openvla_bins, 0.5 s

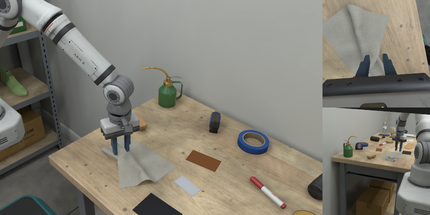R -130 133 1042, -4 82 57, -89 23 -40, 30. Camera 781, 4 -82 -57

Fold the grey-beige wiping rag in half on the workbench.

136 165 80 125 179 164 69
